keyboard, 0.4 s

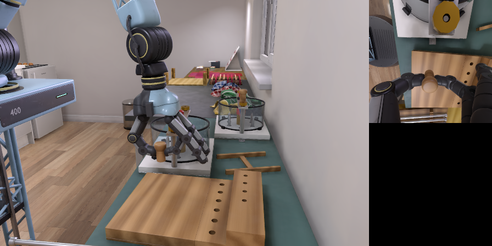R -62 299 702, 7 100 -1, 98 -7 -17, 16, tips 0 -23 157, 30 111 168, 0 16 159, -30 111 168. Camera 406, 0 29 96, 100 1 0

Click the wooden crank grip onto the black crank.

> d16 r68 w60 q1 x14 index 0 -9 5 ring 0 -9 6
